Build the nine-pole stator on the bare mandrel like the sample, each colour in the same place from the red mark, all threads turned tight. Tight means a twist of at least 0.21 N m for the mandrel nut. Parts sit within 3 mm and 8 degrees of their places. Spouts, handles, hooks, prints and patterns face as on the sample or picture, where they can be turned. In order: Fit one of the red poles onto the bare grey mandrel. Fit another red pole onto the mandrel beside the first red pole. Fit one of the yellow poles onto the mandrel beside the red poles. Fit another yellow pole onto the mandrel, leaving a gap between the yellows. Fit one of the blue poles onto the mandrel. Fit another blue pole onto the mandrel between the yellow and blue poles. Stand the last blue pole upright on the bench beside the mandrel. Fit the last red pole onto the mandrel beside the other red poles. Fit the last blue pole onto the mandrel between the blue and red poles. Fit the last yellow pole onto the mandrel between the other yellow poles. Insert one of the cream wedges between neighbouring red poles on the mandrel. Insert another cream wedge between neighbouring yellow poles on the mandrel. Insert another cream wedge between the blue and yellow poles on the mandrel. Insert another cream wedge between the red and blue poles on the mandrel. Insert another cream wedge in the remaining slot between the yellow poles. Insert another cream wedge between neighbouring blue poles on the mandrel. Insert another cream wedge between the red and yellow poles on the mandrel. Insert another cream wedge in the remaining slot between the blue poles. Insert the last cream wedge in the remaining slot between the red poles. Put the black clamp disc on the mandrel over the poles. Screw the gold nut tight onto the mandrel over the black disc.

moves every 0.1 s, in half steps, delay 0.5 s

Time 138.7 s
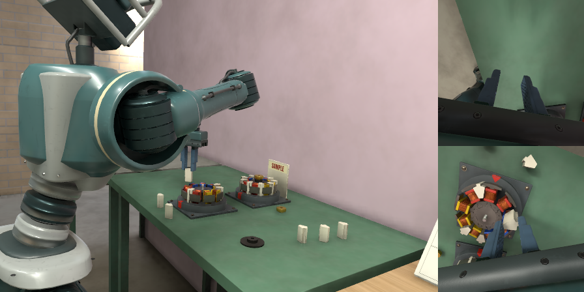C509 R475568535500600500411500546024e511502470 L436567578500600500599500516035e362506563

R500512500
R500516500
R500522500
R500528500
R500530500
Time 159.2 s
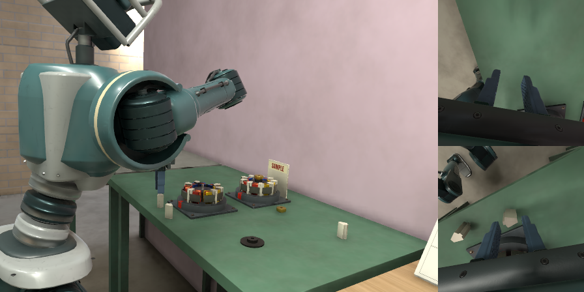C509 R454584524500600500467500594035e503501475 L436567578500600500599500516035e362506563

hold
R498502501
R498502501500500500465
hold
hold
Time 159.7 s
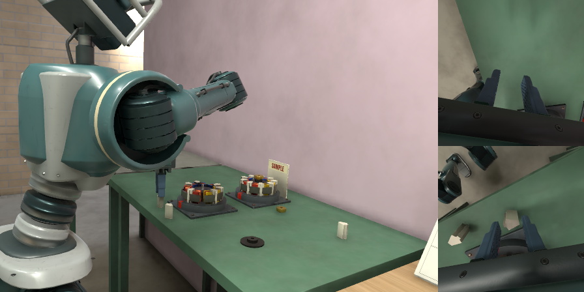C509 R454587523500600500467500594035e503503475 L436567578500600500599500516035e362506563

hold
hold
hold
R500484500500502500500
R502464499500504500500
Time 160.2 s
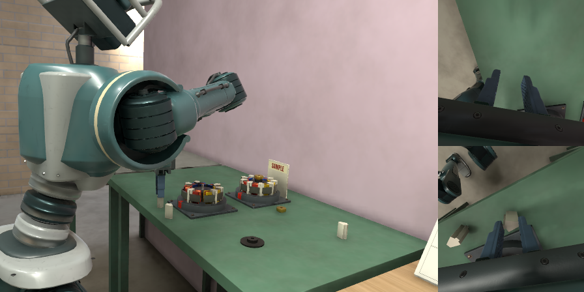C509 R454588524500600500467500594024e503503475 L436567578500600500599500516035e362506563

R510442498500508500500
R523428494500514500500
R550426487498518501500
R577432481498520501500
R597454474500520500500
R603476473499520498500
R595494475499518498500
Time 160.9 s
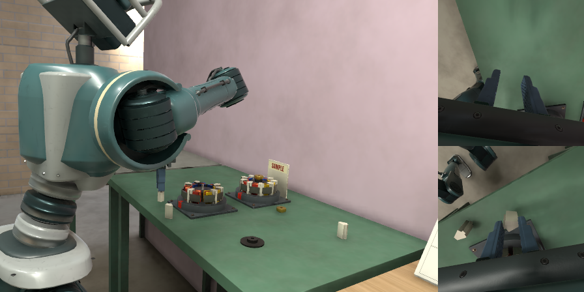C509 R455580523500600500470500595024e504499473 L436568578500600500599500516035e362506563

R577504481500514500500
R551514486500508500500
R527520493500504500500
R509514499499502498500
hold
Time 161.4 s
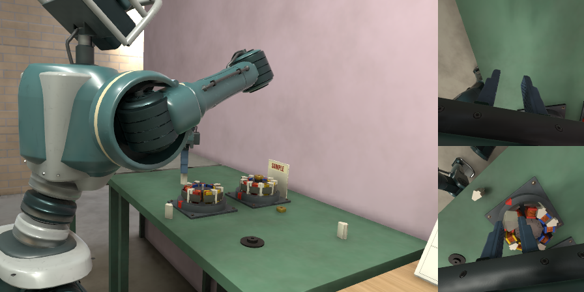C509 R476565518500600500488500599024e518490459 L436567578500600500599500516035e362506563

hold
R500500500
hold
R500504500
R500508500
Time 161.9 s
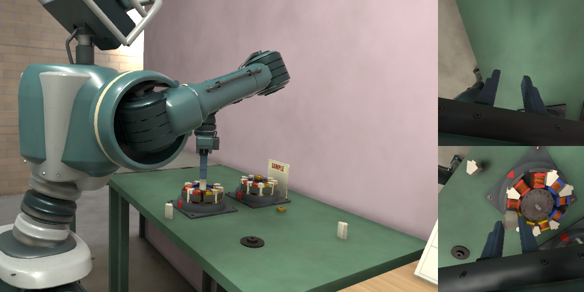C509 R488568515500600500496500600024e525491453 L436568578500600500599500516035e362506563

R500512500
R500512500
R500514500
R500516500
R500522500
R500526500
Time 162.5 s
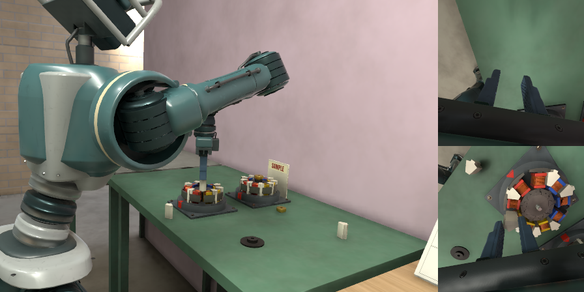C509 R488570515500600500496500600024e525492454 L436567578500600500599500516035e362506563

R502530499
R502532499
R499532498
R499530498
R499520498
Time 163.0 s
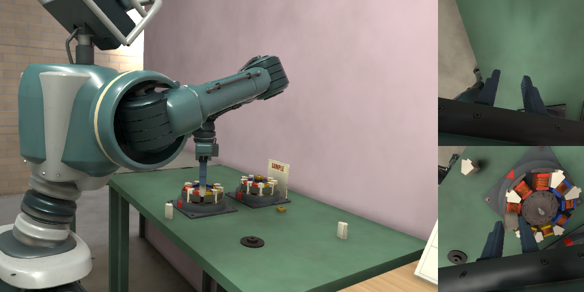C509 R488574515500600500496500600024e525494455 L436567578500600500599500516035e362506563

hold
hold
R500506500
R500502500498500501511
hold
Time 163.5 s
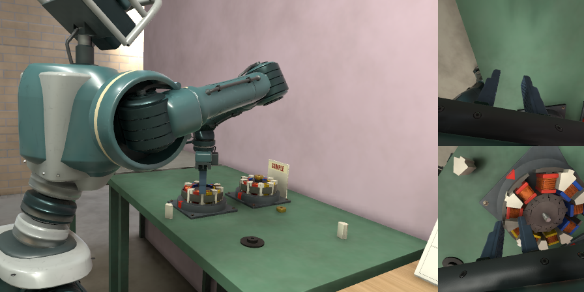C509 R488580515500600500496500600024e525497456 L436567578500600500599500516035e362506563

R500502500
hold
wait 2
R503488498
R512476496500498500500
R540476487500490500500
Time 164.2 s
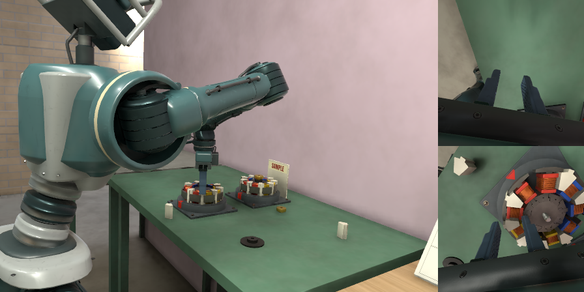C509 R488580515500600500496500600035e525497456 L436567578500600500599500516035e362506563

R572486474499484498500
R598492466500480500500
R611496460500478500500
R617500458499478498500
R617500458499478498500
R615500459500476500500
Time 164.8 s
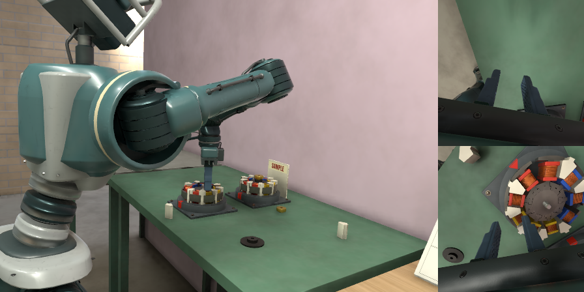C509 R494576513500600500491500600035e527496452 L436567578500600500599500516035e362506563

R617502458500476500500e522512441
R620504458499476498500e516510450
R616502461499476498500
R614504460499476498500
R615506459499476498500
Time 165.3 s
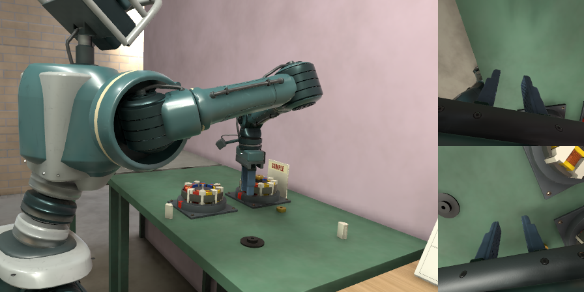C509 R525575502500600500471500596035e539498433 L436567578500600500599500516035e362506563

R617508458499476498500
R614512460500476500500
R601518464500478500500
R583522469499482498500
R553526482499486498500
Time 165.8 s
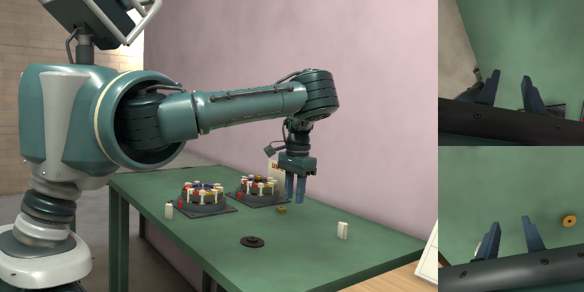C509 R557576491500600500450500587035e543502420 L436567578500600500599500516035e362506563

R527526493499492498500
R510516498
hold
hold
hold
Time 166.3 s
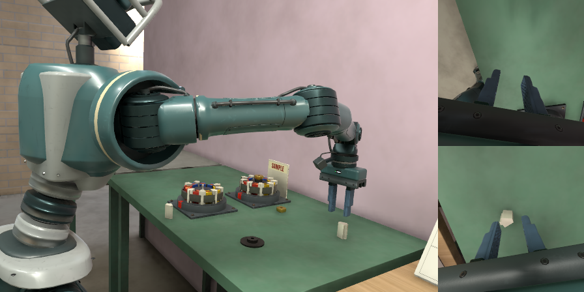C509 R584581481499600500434499576035e545510419 L436567578500600500599500516035e362506563

R498510501
R497518502
R497520502500498500500
R499514503
hold
hold
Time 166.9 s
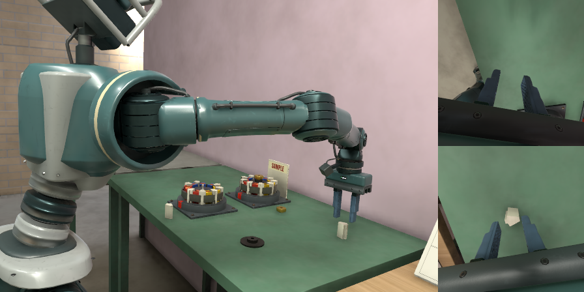C509 R586584481500600500433500574035e545512420 L436567578500600500599500516035e362506563

R500500500500500500465
hold
hold
hold
hold
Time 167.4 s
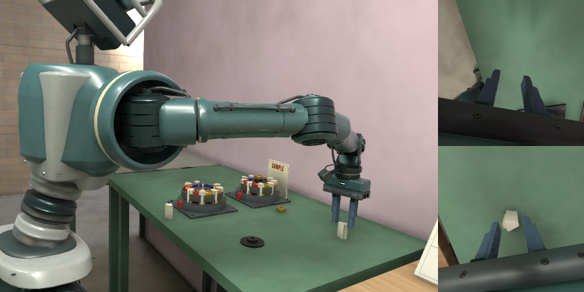C509 R586588481500600500432500573035e545514421 L436567578500600500599500516035e362506563

hold
R500484500500496500500
R495464503500488500500
R478444513500474500500
R456436528500460500500
R432440545498448501500e493460507
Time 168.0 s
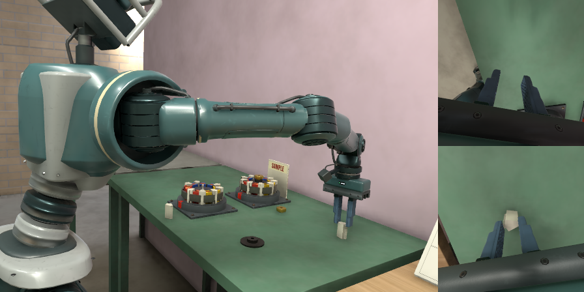C509 R586588481500600500432500573024e545514421 L436567578500600500599500516035e362506563

R413452558498442501500e490462521
R402464563498440501500
R399474565498438501500
R399480568501438502500
R397486569501438502500
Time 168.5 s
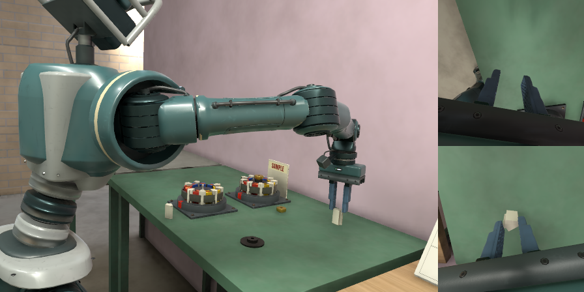C509 R581577484501600500419500559024e544509419 L436567578500600500599500516035e362506563

R396490567500438500500
R398494566498440501500
R398496566498440501500
R398498566500440500500
R396498567500438500500e457500571
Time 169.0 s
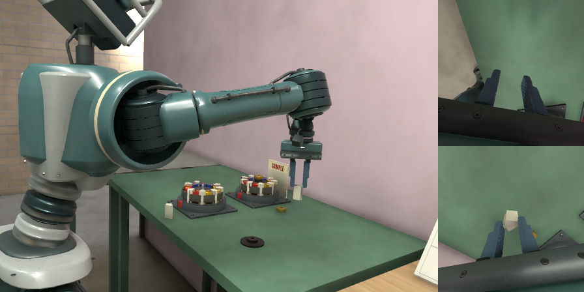C509 R555567501500600500400500505024e541502428 L436567578500600500599500516035e362506563

R398498566501440502500e451498570
R398500566501440502500
R400502567500440500500
R410506560500446500500
R424508548502456499500
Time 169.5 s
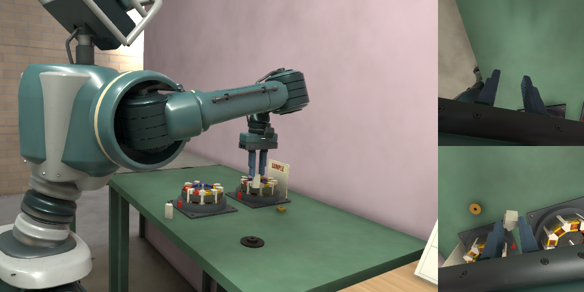C509 R526565519500600500414500449024e534502445 L436567578500600500599500516035e362506563

R451512531502470499500
R474514518500482500500
R490510507
R498504501
hold
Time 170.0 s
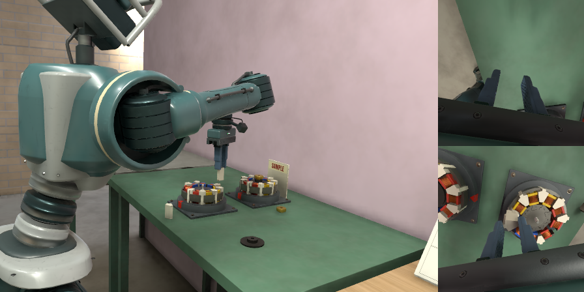C509 R499566537500600499455499411024e518504465 L436568578500600500599500516035e362506563

R500500500500500500500
hold
R500504500501500502500
R500508500502500503500
R500510500502500503500
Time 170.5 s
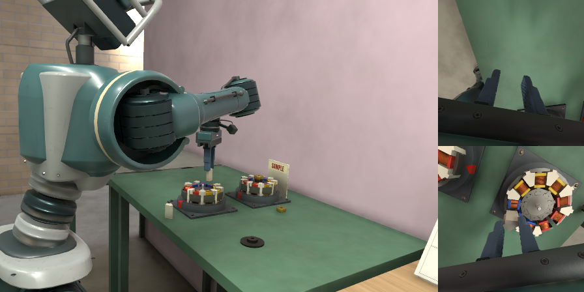C509 R492568541500600500469500405024e512506470 L436567578500600500599500516035e362506563

R501512502
R501514502
R500516500
R499522498
R499526498
R500530500
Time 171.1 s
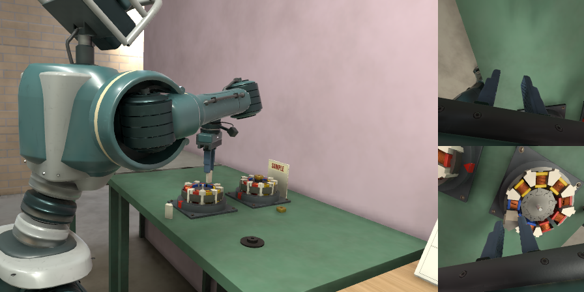C509 R491570542498600501470500405024e513507469 L436567578500600500599500516035e362506563

R500534500
R499534498
R499532498
R499522498
hold
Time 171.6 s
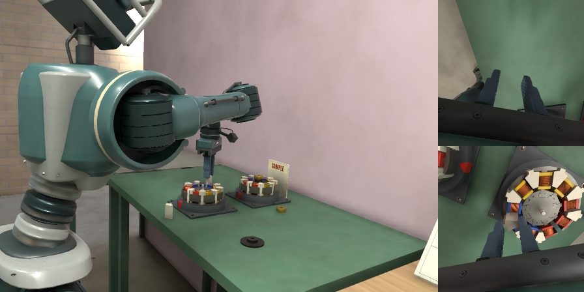C509 R491575542498600502469501405024e513509470 L436567578500600500599500516035e362506563

hold
R499506498
R499502498498498501511
hold
R499502498500500500500
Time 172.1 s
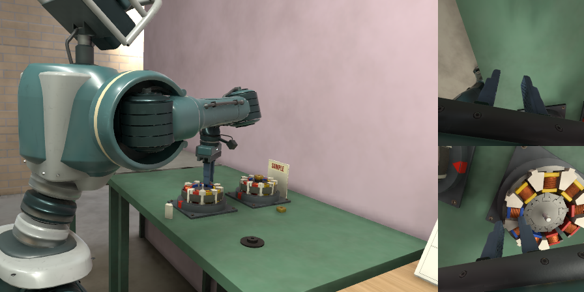C509 R492580542498600502469501405024e513513470 L436567578500600500599500516035e362506563

hold
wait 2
R501486497 L506494488500504500500
R504472492500498500500 L512488472500510500500
R515468465500492500500 L521488446500518500500
R526476436498486501500 L530492423500526500500
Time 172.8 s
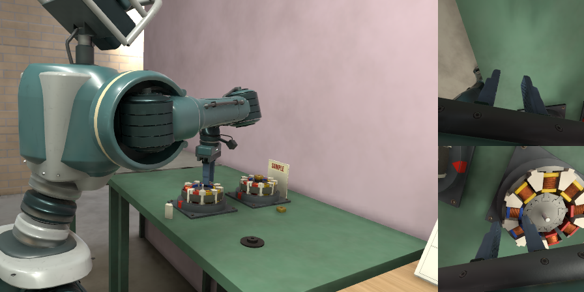C509 R491580542498600501470501405034e513512470 L436567578500600500599500516035e362506563

R539486409498482501500 L539494405500532500500e537478508
R545494393500480500504 L543498394500534500500e548472510
R546498388499478498500 L544500392500536500500e561474511
R546500388497476499500 L543502390498538501500e571474511
R548504386497478499500 L543506390498538501500e582472509
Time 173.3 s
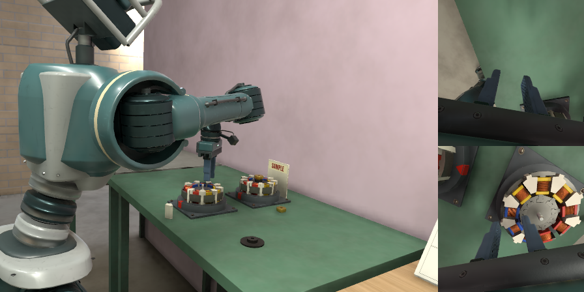C509 R493576538498600501472501404035e517509467 L438566572500600500600500509035e363505563

R548508386497478499500 L544508392499536498500
R548512386497478499500 L544514392499536498500
R548516386498478501500e529504380 L544520392500536500500
R547526389498478501500e518510383 L542528395500536500500
R543536394499478498500e508518392 L538540401497536499500
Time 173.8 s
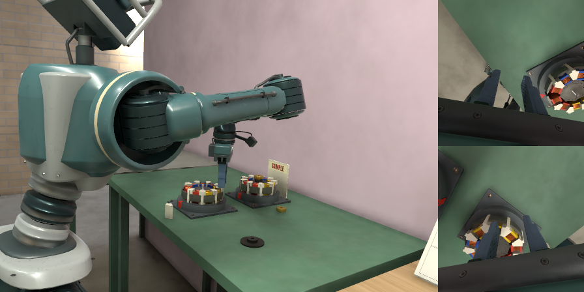C509 R504573511499600501492501400039e536504443 L449565544500600501597500476035e378499566

R536548412499480498500 L530552421497532499500
R526556436497482499500 L523558445499526498500
R514552464497488499500 L514552471499518498500e549522483
R507540485499494498500 L506538491500512500500e524516493
R502522496500496500500 L500520500
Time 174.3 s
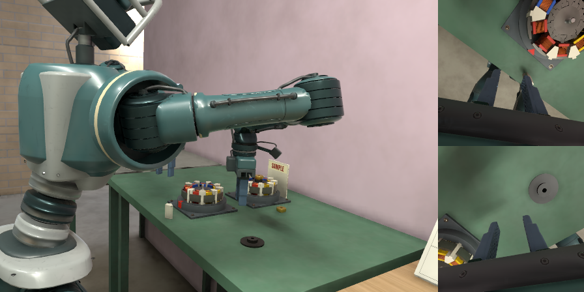C509 R517577480499600501512501401039e545505412 L461570514500600501583501444035e408494563

hold
hold
L500500500
R500500500 L500502500
R501510502 L501510502500502500500
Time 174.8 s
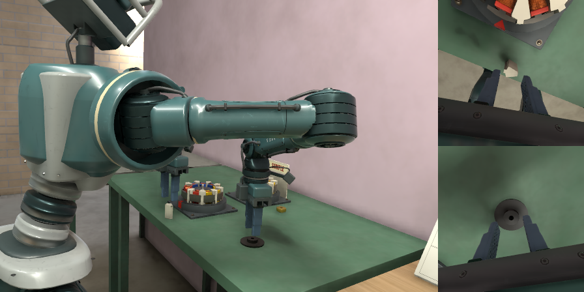C509 R524590465500600500526500403039e545512397 L466583500500600500569500427035e426500558

R501522502 L501516502
R503524501 L500516500
R500516500 L500512500
R500508500 L500508500
hold
L500500500
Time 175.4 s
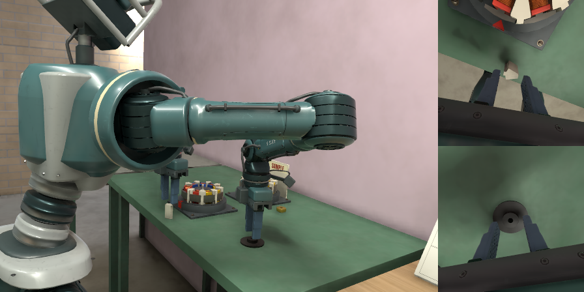C509 R524592465500600500527500404039e545513397 L466585501500600500568500427035e427502558

R500500500500500500461 L500498500500500500465
hold
L500500500
hold
hold
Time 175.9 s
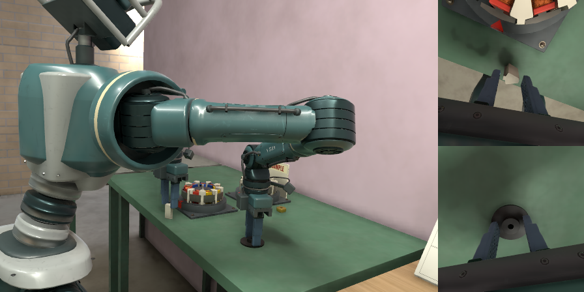C509 R524596465500600500527500404039e545514398 L466588501500600500568500426035e427503558

hold
L500486500500496500500
L501468502500486500500
L502446506500468500500
L505430514500450500500
L512428531500440500500e462456505
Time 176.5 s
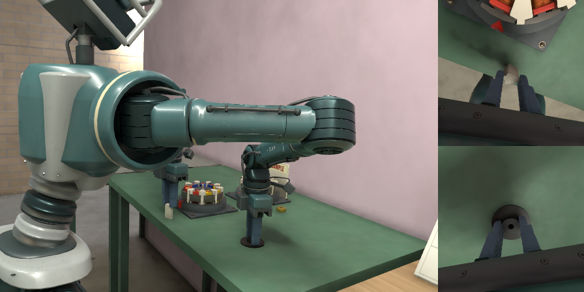C509 R524596465500600500527500404026e545514398 L466588501500600500568500426024e427503558

L519434548500436500500e459460504
L525452563500434500500
L529472573500434500500
L528490575500438500500
L525502568500448500500
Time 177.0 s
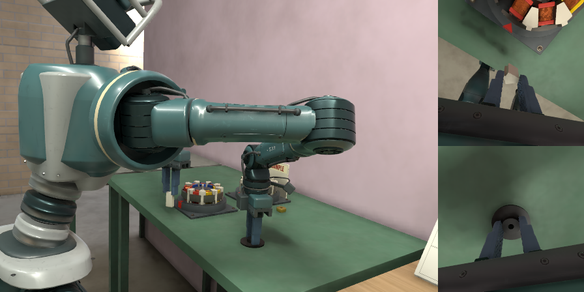C509 R524596465500600500527500404026e545514398 L466577502500600500583500444024e423497559

L516514545500464500500
L509520523502478499500
L503514508
hold
hold
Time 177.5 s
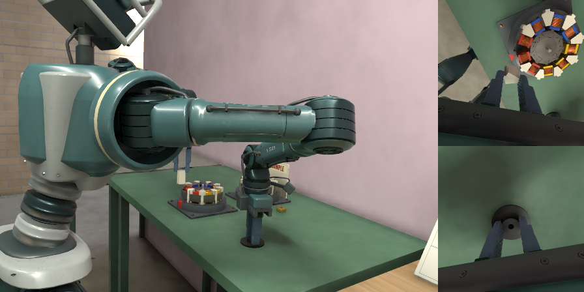C509 R524596465500600500527500404026e545514398 L473566519500600500600500502024e413492561

L500500500
hold
L500504500
L500508500498502501500
L498510501
